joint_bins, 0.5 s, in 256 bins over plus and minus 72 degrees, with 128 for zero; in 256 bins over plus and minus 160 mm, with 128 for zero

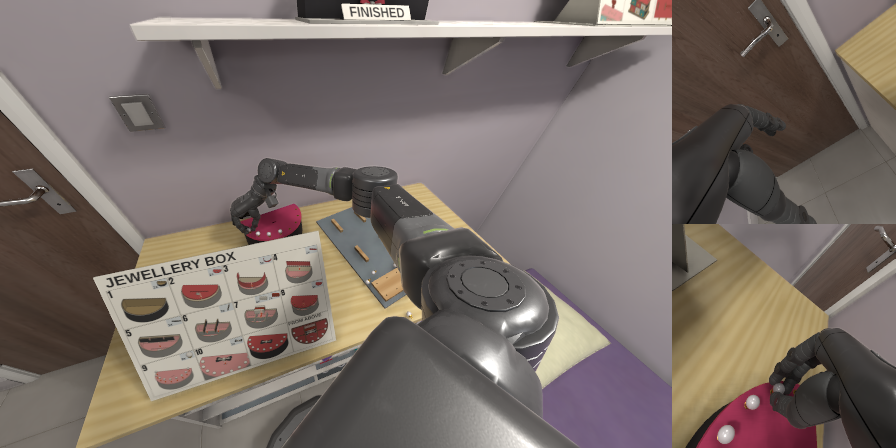R joints 73 40 -79 56 -69 54 124, 613 -253 96, 4 4 -100, 52 85 5, 3, tips 15 37 124, 24 56 126, 6 54 125, -10 43 57, -22 41 52. L joints 86 40 -57 45 82 -74 -27, 657 378 281, -1 0 -100, -89 45 1, 96, tips 15 13 123, 23 -104 125, 6 -106 126, -10 -40 66, -21 -39 59. Torso joints 313. Base. Head -47 43. Camera 61 -60 627, 47 -54 -70, -73 -68 2

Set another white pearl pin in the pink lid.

129 127 128 127 128 129 129 0 128 128 128 128 128 128 128 128 128 128 128 128 128 128 128 128 128 128 128 128 128 128 255 128 128 128 128 128 128 128 128 128 128 128 128 128 128 128 128 128 128 128 128 128
